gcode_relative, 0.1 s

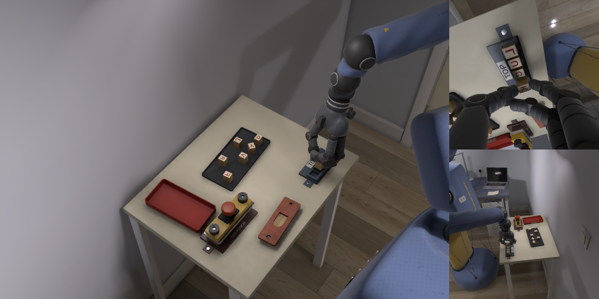R 560 -197 69, -14 32 -94, -99 2 15, 0, tips 0 -21 177, 15 18 179, -15 -14 155. Camera -121 514 1294, 55 -32 -77, -53 -85 -3

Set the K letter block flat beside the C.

G91 G1 X0.1 Y0.2 Z-2.4 A0.0 B0.0 C0.0 S0.0
